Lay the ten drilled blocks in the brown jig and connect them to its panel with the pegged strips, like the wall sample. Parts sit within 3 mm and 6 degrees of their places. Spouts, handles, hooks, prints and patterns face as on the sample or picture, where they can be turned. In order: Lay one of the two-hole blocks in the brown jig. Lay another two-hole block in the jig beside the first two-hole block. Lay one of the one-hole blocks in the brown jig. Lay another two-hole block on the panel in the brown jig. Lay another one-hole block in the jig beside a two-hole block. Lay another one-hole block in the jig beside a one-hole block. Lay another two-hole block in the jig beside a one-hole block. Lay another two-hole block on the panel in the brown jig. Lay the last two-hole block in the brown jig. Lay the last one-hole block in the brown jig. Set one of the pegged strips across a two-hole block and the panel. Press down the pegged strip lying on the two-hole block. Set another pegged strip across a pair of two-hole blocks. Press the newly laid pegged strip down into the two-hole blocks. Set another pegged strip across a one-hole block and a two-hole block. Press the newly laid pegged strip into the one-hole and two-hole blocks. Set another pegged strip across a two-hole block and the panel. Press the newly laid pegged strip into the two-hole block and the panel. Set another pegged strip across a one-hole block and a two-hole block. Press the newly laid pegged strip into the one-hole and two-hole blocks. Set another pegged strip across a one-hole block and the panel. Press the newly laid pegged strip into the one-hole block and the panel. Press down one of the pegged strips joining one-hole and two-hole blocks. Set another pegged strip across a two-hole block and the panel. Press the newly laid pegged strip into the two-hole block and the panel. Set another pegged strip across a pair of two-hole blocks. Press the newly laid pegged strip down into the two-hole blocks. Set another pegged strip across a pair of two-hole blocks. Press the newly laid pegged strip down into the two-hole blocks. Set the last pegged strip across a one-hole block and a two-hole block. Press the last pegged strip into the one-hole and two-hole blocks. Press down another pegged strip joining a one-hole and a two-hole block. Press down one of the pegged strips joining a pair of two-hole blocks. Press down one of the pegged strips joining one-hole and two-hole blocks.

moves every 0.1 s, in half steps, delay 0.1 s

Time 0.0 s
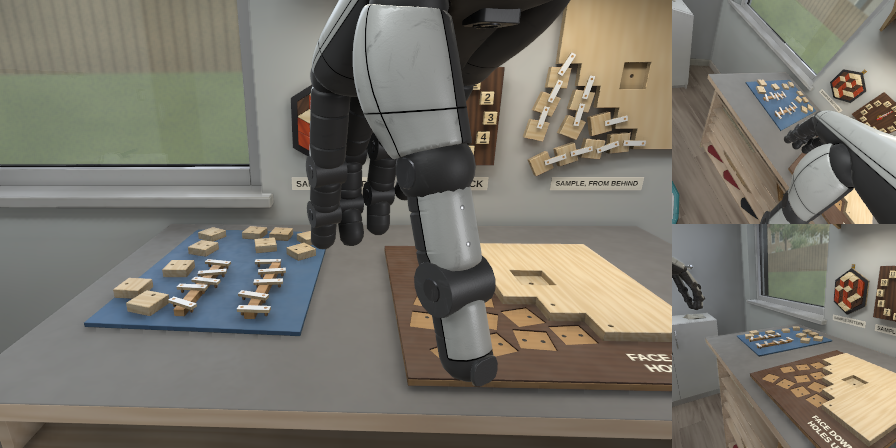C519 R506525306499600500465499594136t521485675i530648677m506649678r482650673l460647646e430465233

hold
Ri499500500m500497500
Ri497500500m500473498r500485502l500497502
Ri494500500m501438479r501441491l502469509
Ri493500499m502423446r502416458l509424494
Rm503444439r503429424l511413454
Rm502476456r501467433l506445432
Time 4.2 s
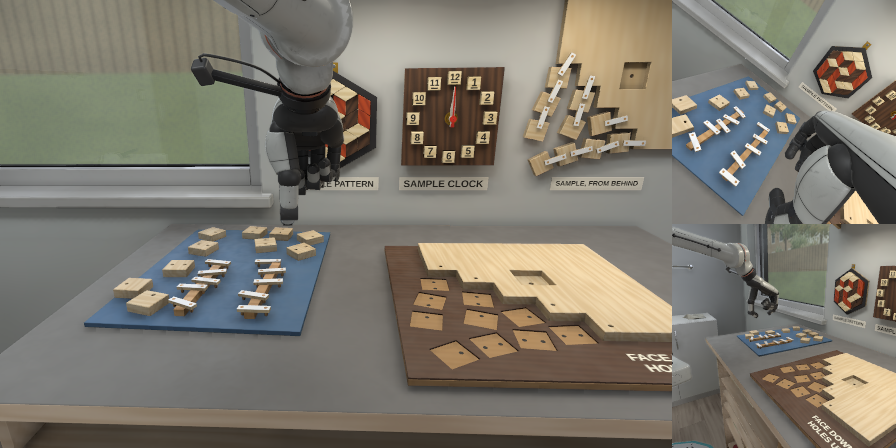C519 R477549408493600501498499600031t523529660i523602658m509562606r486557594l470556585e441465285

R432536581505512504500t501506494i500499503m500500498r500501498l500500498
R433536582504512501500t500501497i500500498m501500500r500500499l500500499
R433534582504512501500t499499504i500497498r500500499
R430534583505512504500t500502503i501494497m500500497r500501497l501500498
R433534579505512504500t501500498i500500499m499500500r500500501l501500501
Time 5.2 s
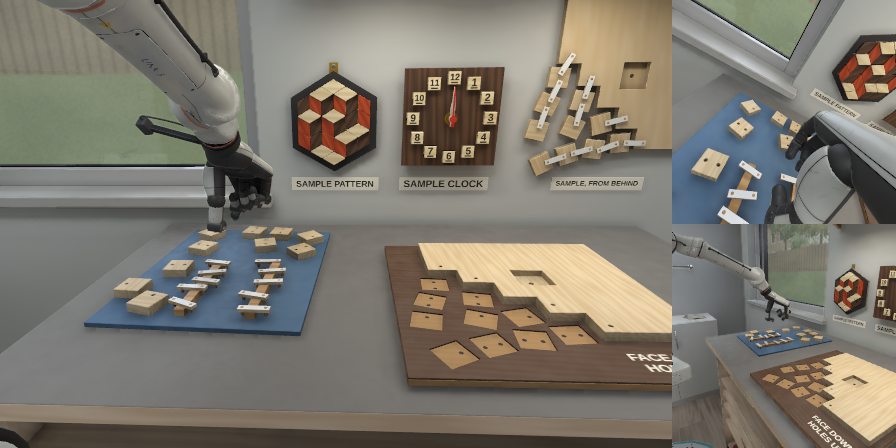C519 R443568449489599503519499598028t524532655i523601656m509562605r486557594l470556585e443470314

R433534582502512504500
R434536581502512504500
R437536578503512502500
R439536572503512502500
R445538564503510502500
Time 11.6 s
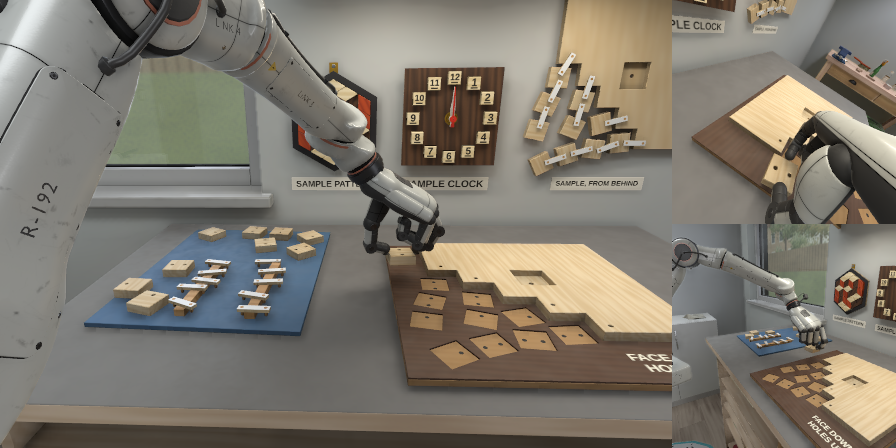C519 R534579437497599515600502503025t524535655i523599657m509564589r485561579l469559572e461482332

R568512472500522497500
R542520482500514497500
R517518491500508497500
R505510497
hold
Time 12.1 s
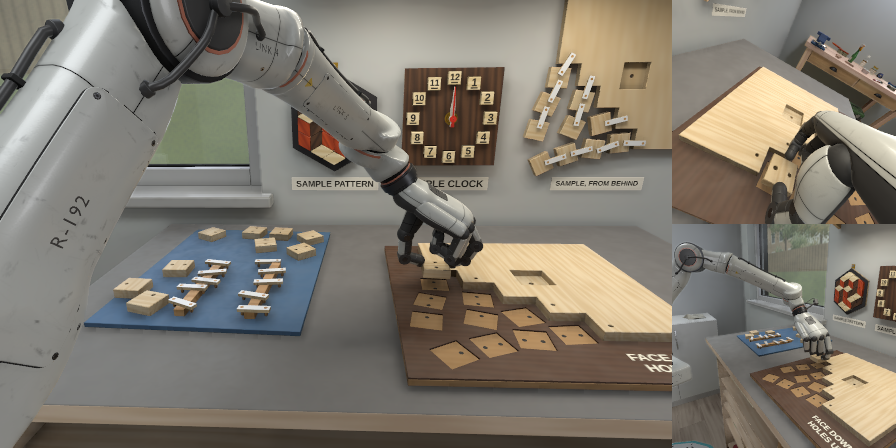C519 R547584432500599514599502488025t524535655i523599657m509564589r485561579l469559572e468487335

R497496498
hold
R497504498501500498500
R497520498507500498500
R495526496508500496500
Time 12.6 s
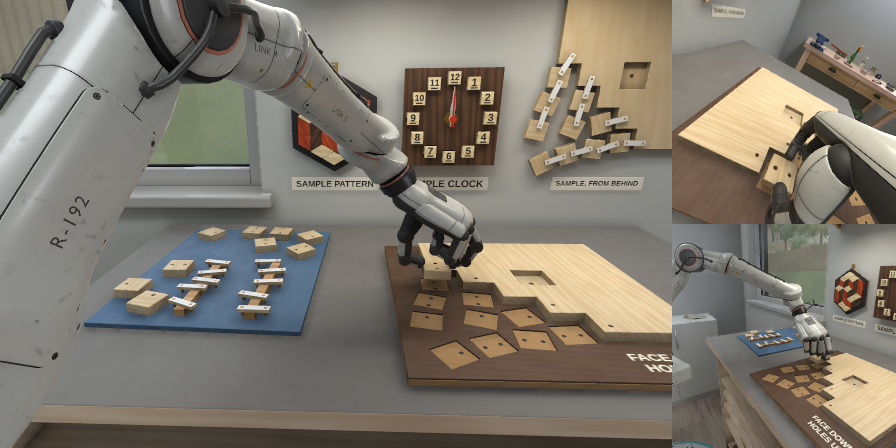C519 R547585432501599515599501488025t524535655i523599657m509564589r485561579l469559572e468486335

R498518496
R500510497
R500508497
R497504498
R497500498
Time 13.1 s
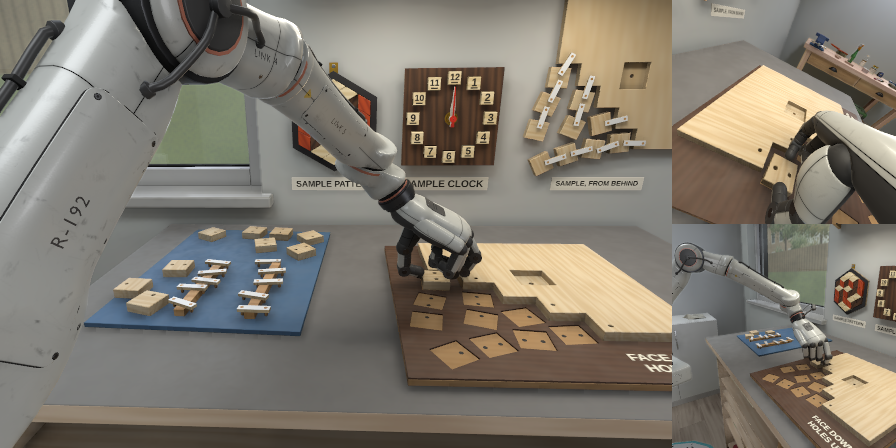C519 R547590432502598518599500488025t524535655i523599657m509564589r485561579l469559572e468487335

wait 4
R497496498
hold
hold
R497498498
hold
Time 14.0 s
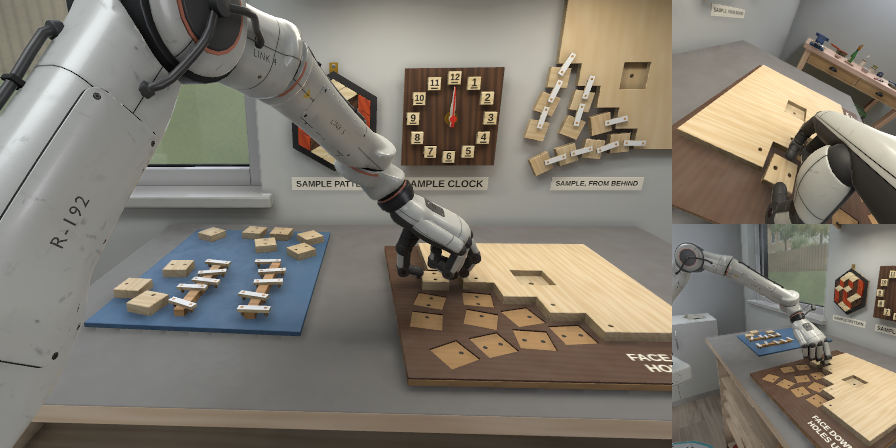C519 R547590432503598518599500488025t524535655i523599657m509564589r485561579l469559572e468486335

Rt500507498i501493498
Rt500502499i500498499
Rt500499500i500501500
Rt500498500
Rt500497500i500502500
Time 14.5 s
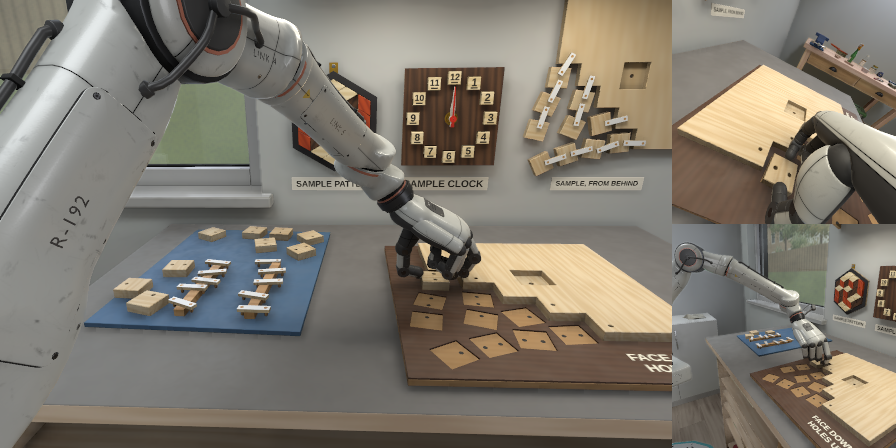C519 R547590432503598518599500488026t524535655i523600657m509564589r485561579l469559572e468486335

hold
Rm500499503r500499502l500499502
Rm500499508r500499505l501498505
R498494499m500499508r500498505l502496506
R494482501502498501500t499499500m500500509r500498509l501498507
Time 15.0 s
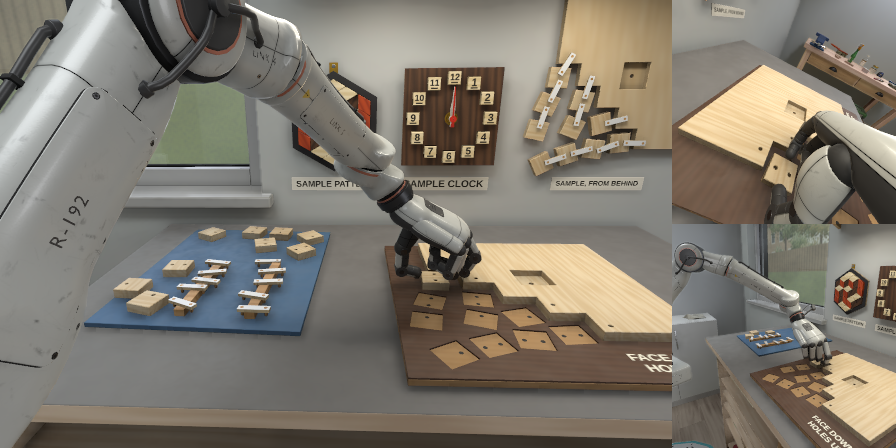C519 R547590432502598518599500488028t524532655i523601657m509563596r486559584l469557577e468486335

R488466506503494500500m500500508
R464462523501484498500m500499507r500499507l500500504
R438470540498474499500r500500503
R422482554498470499500r500500503l501500502
R419492558500468500500l501500502
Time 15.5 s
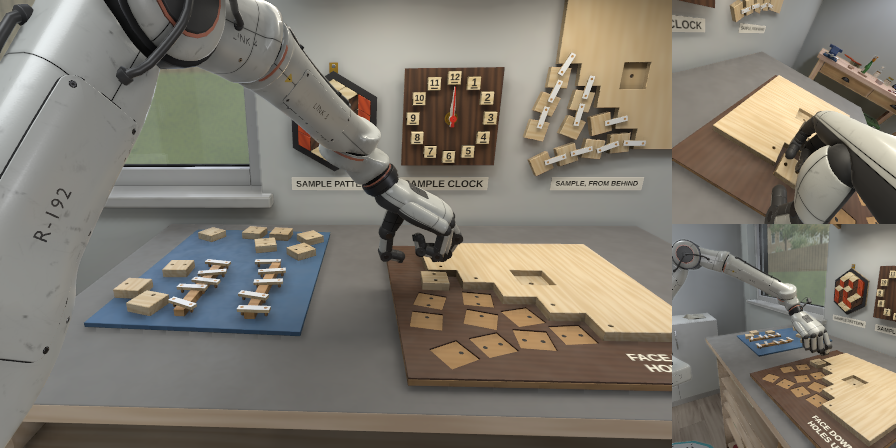C519 R535582440500598518600499505028t523532655i523601657m509562605r486557593l469556583e463483334

R416496559500466500500
R416496559500464500500
R415498560502464501500
R416498559502466501500
R417498557502466501500
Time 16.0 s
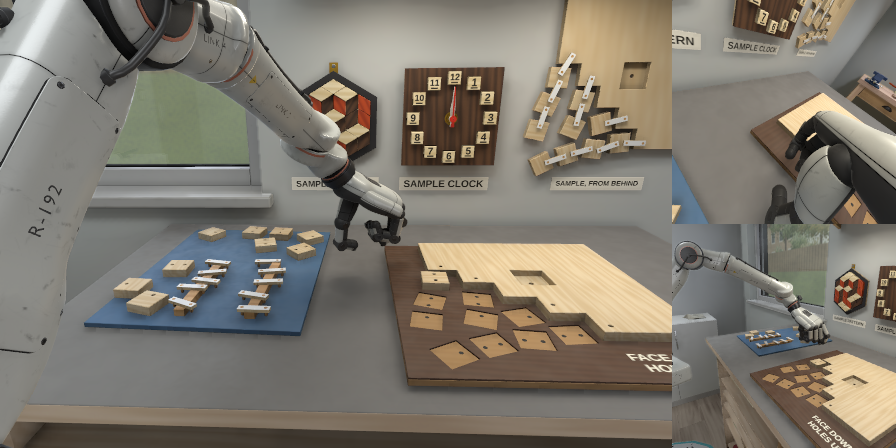C519 R512582457495599516593499537028t523532655i523601657m509561605r486558594l470556584e457484337

R416498559502466501500
R416498559502466501500
R415498560502466501500
R419498558502466501500
R415498560502464501500
